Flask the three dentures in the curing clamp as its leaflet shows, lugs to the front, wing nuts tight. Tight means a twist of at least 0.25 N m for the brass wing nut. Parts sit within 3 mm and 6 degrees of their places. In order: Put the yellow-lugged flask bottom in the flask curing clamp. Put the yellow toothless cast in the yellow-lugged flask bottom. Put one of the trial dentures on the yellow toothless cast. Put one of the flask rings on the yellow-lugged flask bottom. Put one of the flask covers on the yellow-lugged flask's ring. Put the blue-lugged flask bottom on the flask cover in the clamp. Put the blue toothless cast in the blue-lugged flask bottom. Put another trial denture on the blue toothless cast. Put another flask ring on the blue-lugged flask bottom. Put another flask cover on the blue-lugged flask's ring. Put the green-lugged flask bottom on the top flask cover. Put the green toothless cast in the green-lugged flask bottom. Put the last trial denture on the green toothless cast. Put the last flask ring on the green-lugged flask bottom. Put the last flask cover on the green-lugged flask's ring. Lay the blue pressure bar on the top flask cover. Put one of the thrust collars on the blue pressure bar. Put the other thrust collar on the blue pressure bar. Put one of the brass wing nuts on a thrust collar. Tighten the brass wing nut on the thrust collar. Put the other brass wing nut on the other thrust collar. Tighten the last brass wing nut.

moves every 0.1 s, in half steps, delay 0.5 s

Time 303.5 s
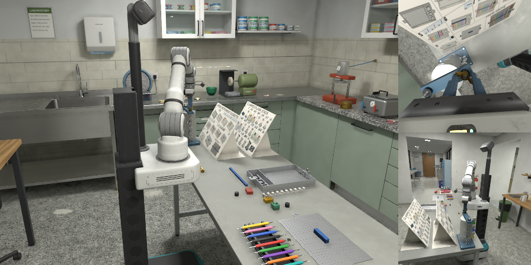C518 R490612745500600500489500401032e480524658

R496498501502560501500
R496498501500526500500
R496498501500508500500
hold
hold
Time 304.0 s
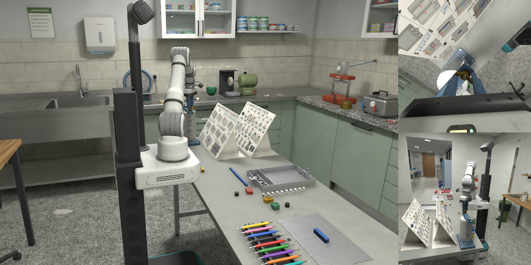C518 R490612745500600500445500417032e480524658

R496498501500514500500
R496498501500524500500
R496498501502520501500
hold
R496498501500506500507
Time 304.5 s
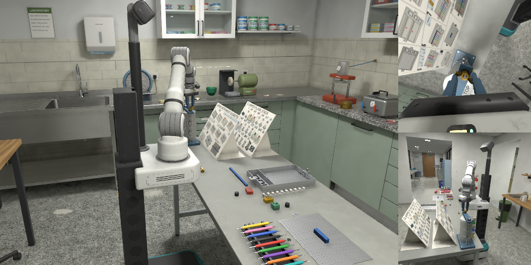C518 R490612745500600500425500433033e480524658

hold
hold
hold
hold
hold
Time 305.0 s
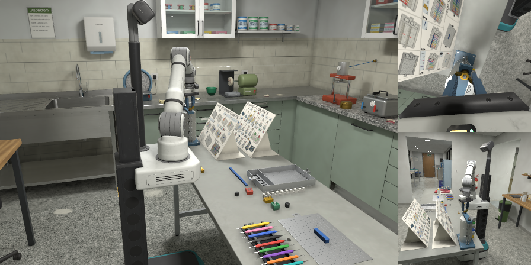C518 R490612745500600500419500441033e480524658

R496498501502516501500
R496498501502526501500
R496498501500520500500
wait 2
R498498499502512501515
hold
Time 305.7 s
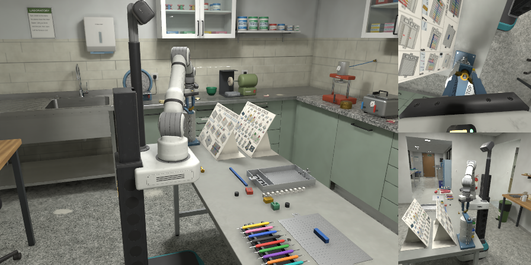C518 R490612745500600500417500444033e480524658

R500498500500510500500
hold
R500498500
R500480500
R505462495
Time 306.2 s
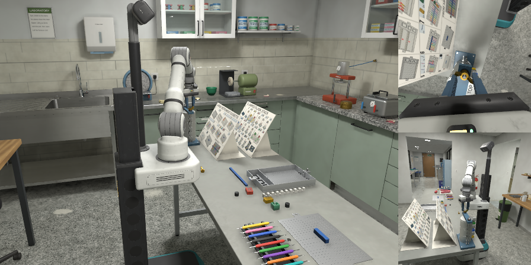C518 R489612745500600500415500448037e480524658

R526460482
R550466468500502500518
R574472450
R590476438500504500500
R599478430
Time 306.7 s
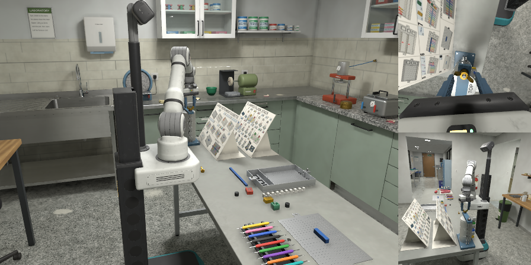C518 R489610745500600500413500451050e480523658

R600482426498502499500
R600488424498502499500
R601492422500504500500
R599494422500504500500
R599496422498504499500
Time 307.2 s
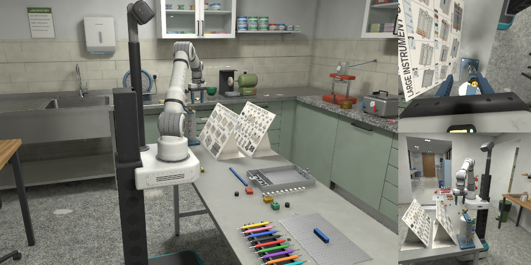C518 R504602736500600500412500453060e485516649

R599500422
R598500424498502499500
R592496430500504500500
R583494440
R562496457
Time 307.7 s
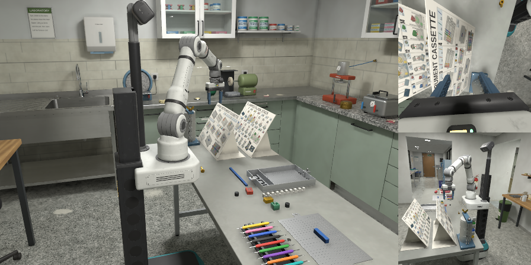C518 R532599716500600501410500456068e495510636

R539498473
R518498488
hold
hold
hold
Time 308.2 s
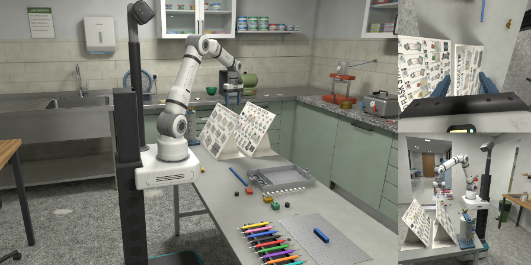C518 R557598697499600501409500458068e503508628

B499500502
B495500510
B490500522
R494498498 B485500536
R496498501 B480500549
R497500501 B475500564
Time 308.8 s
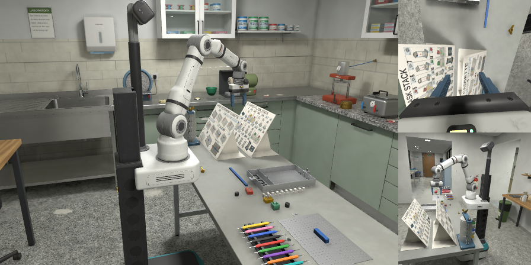C518 R562598693500600500409500458068e505509627

B471500578
R496498500 B468500590
B465500603
B463499614
R496498498 B462500622
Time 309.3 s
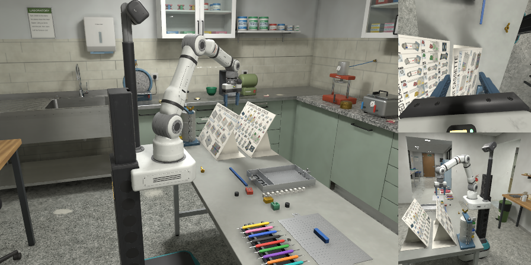C518 R550598697500600500412500453068e497509627

R498498499 B463501627
B462499634
R498500499 B461497634
B464501625
B468502623
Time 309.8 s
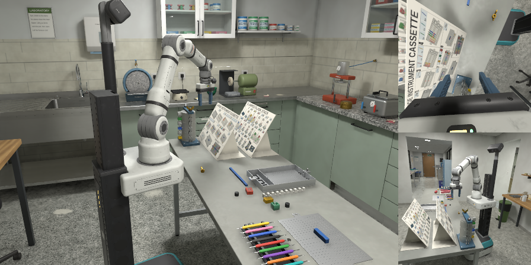C518 R508598704500600500423500436068e471509625

B468497613
B470497601
R506492491 B476502585
B481501575
R503504505 B484498559
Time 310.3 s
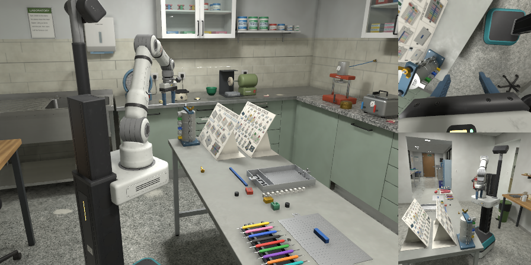C518 R452597705500600501444501417068e439509619

B491500545
R502500504 B499501531
B503499520
R508500498 B507499519
B514500523
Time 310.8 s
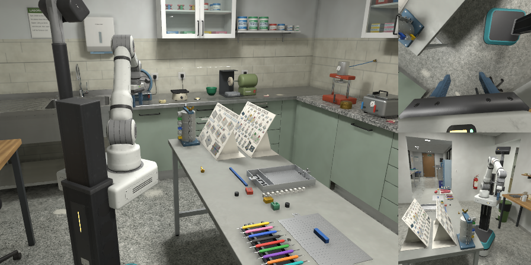C518 R409599698500600499465499406068e417509610

B520501529
B526500534
B532501541
R500498500 B537502548
B540502553
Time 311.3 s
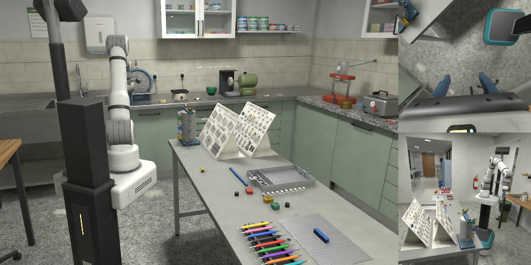C518 R397597695500600500473500404068e412509609

R499500498 B544503559
B548505562
B550506563
B549505565
R501494494 B551508563
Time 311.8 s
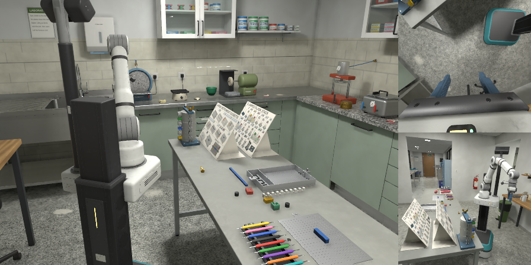C518 R385598707500600500485500401068e409509623

B551511555
B549510553
B546510553
B544512547
B540514542
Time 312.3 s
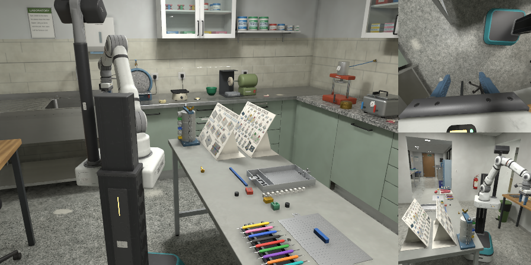C518 R360598720500600500507500400068e402509643

B534514538
B530515532
B525518523
R497504503 B519518517
B513518510
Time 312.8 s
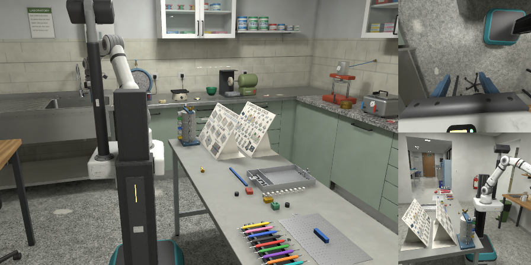C518 R334597730499600500528500404068e391509664

B506520499
R502500501
hold
R502498499500502500500
hold
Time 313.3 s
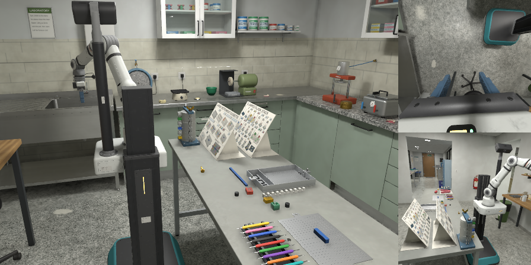C518 R315598733500600500541500409068e382509675

R498500499
hold
hold
B500500500 E496501
E478503
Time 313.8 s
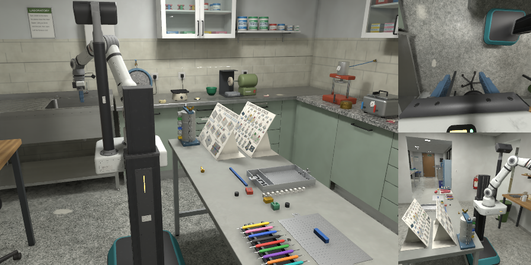C518 R316598734500600500540500409068e382509677

E448506
E414509
E385512
E367514
E364515
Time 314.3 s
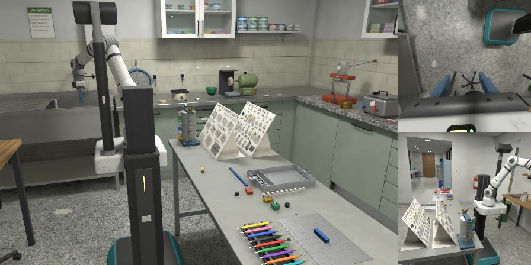C518 R315598734500600500540500408068e382509677

E375514
E401511
E436507
hold
hold
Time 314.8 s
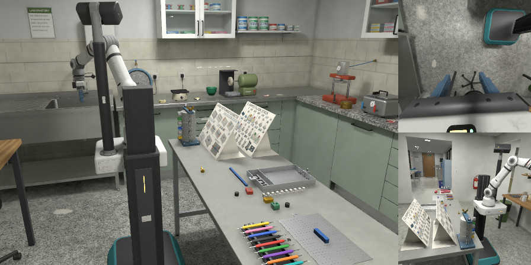C518 R315598734500600500540500408068e382509677

hold
hold
hold
hold
R530506498
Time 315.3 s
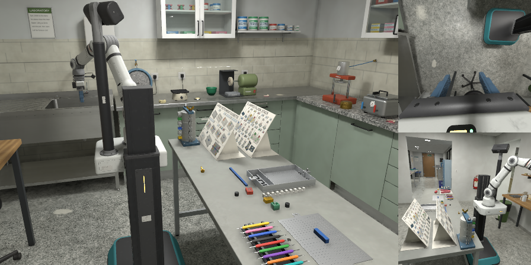C518 R315598734500600500540500408068e382509677

R563514497
R597518497
R615520495500502500500
R627522493
R630520490
R632520489
R630520488
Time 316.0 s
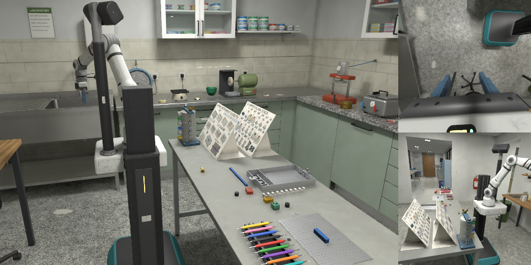C518 R322599734500600500540500408068e385507676

R629520486500502497500
R629518483
R629518483
R630520480
R629520476499502498500
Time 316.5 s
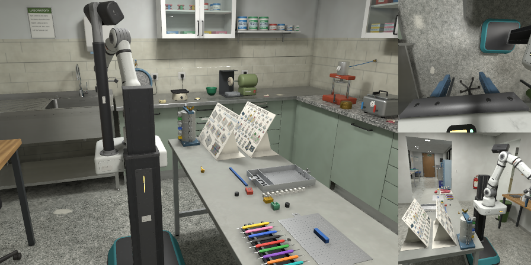C518 R355605732499600500539500408068e402500668

R629520473
R627522472
R626522467
R625524463
R626524460500502497500
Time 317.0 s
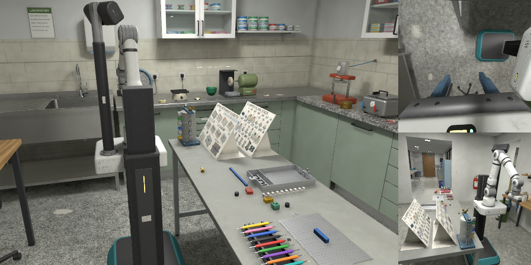C518 R389611728499600500538500408068e415496658

R623526457
R622528453
R618532448
R617534444
R613534439497502497500
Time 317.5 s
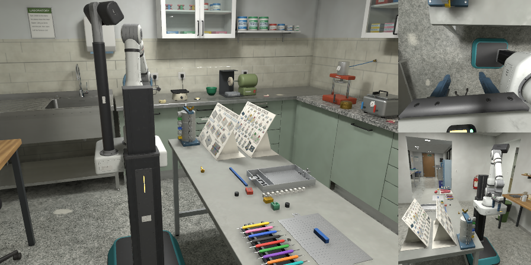C518 R423617720499600500537500407068e420496652

R611536433
R606538427
R601542421
R595544418500502497500
R590546414
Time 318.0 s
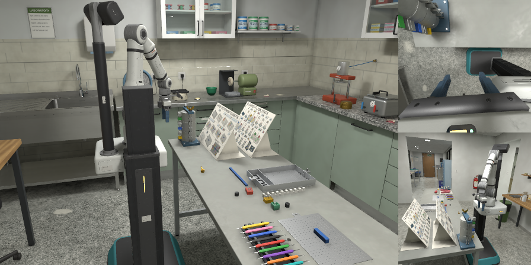C518 R455625707499600501537501407068e426496654

R584550407
R577552402
R566554398
R558556394497502497500
R550560391
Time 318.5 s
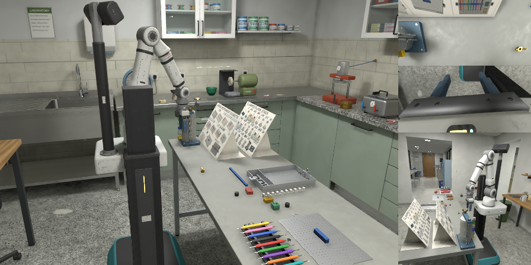C518 R482636688499600501535501406068e441499659

R541562390
R529558395
R517554405497502500500
R509542430
R505528456
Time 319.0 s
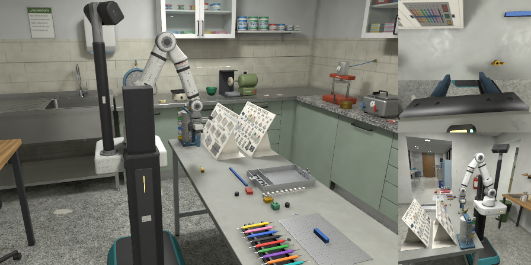C518 R501650662500600501534501406068e464506654

R503514479
hold
R502500499500500500500
hold
hold
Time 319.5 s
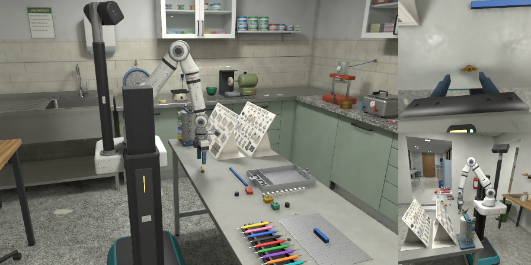C518 R507664637500600500533500406068e481516639

hold
R504516505500502500496
R508530506
R507536505
R501532502
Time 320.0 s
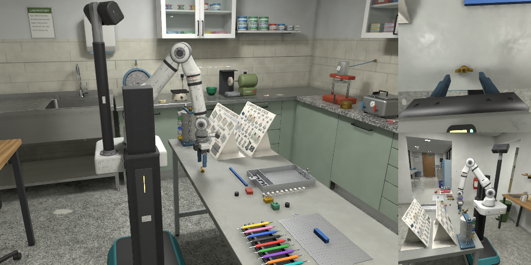C518 R507666634500600500533500406068e483518637

R500524500
R500516500
hold
hold
hold
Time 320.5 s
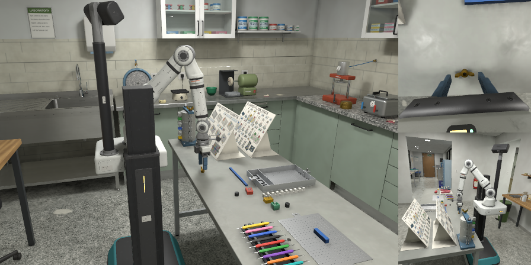C518 R509671635500600500532500405064e487522637

R500500500500500500460
R500500500500500500460
R500500500500500500460
R500500500500500500460
R500500500500500500460
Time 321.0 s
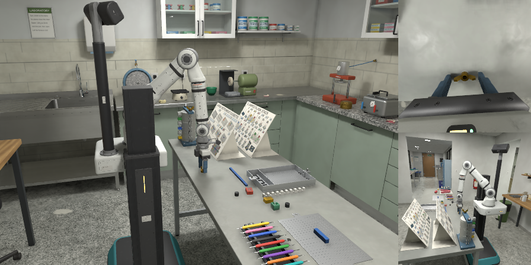C518 R509675635500600500532500405064e491525637

R500500500500500500490
R500500500500500500490
R500500500500500500490
hold
hold
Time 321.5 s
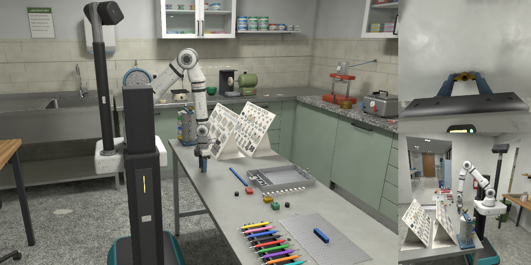C518 R509675635500600500532500405049e491525637

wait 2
R500476500
R500452503
R498438510500494500500
R496434524500484500500
R493426548500472500500
R488418570500460500500
R484414587500454500500
R483416592500452500500
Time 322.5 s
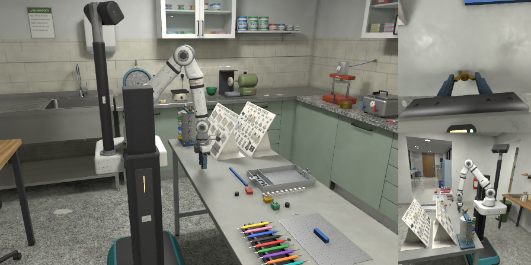C518 R509668635500600500533500406049e487521637

R483420595501452502500
R481422599501452502500
R482426603501452502500
R482430606501452502500
R480434608501452502500
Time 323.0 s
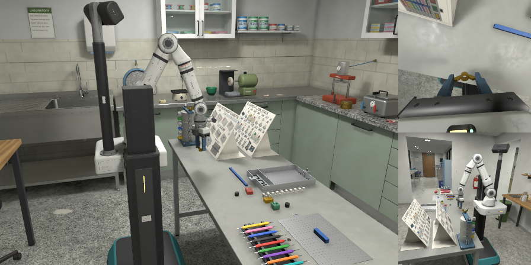C518 R506647652501600500561499421049e466507647

R479436609501452502500
R479440612501452502500
R478444614501450502500
R478450617502450499500
R478454617502452499500
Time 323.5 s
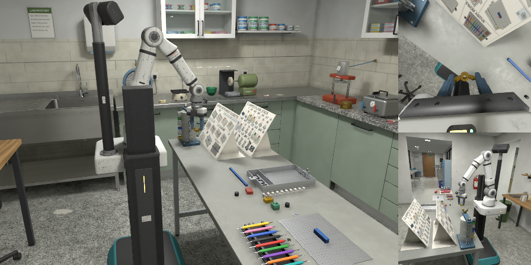C518 R500627678500600500589500455049e445499654

R477458619501452502500
R475464620501452502500
R475470617501454502500
R474476616501454502500
R477482616501454502500
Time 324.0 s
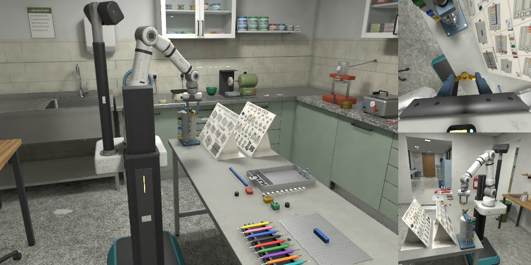C518 R493612708501600499600499499049e437498658

R475486617500454500500
R474492621500454500500
R472500622503454500500
R473508614503456500500
R476512599500462500500
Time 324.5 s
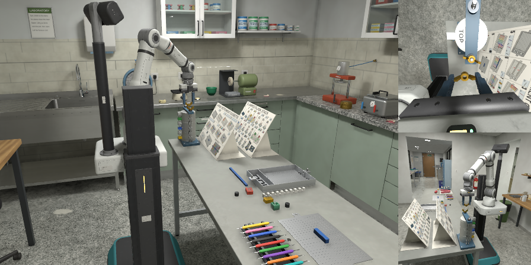C518 R486603739500600500591500541049e439501670

R484512568500474500500
R492510540503484500500
R497506518503492500500
R499502508500496500500
R499502506500498500500
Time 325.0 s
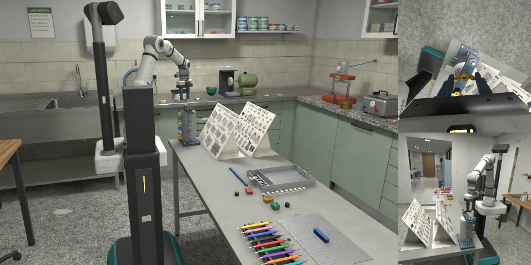C518 R479602769500600500566500575049e442509689

hold
hold
hold
hold
hold
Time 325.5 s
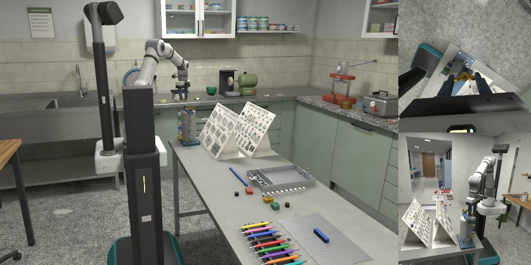C518 R477604778500600500557500582049e442514698

hold
R514506491
R526512484
R523514486
R509516492
R500518497
R502516499
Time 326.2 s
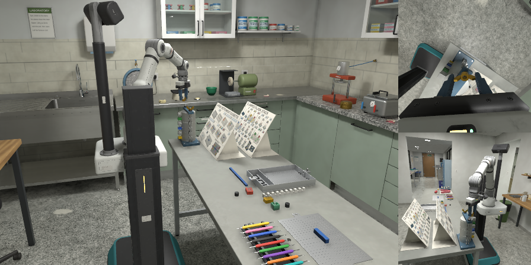C518 R477604778500600500557500582049e442514698

hold
hold
hold
R500506500
R500512500
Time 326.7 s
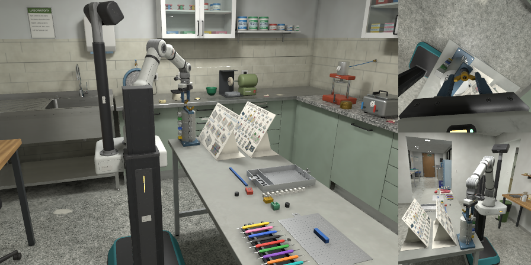C518 R481608775500600500557500582049e444514698

R500510500
R500504500500508500500
R501502502500548500500
R501502502500592500500
R501502502500614500500
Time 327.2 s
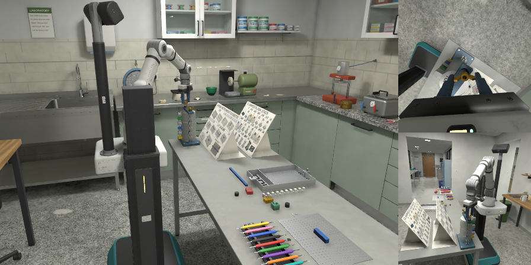C518 R481610775500600500557500582049e445515698

R501502502502618499500
R498502501503618500500
R498502501503618500500
R498502501501616502500
R498502501501616502500
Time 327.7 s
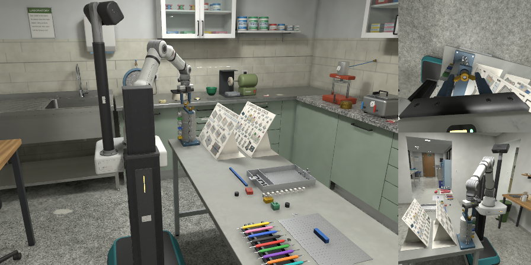C518 R481611775500600500587500549049e445515699

R498502501501618502500
R497502503501618502500
R497502503501618502500
R497502503503610500511
R497502503503570500500
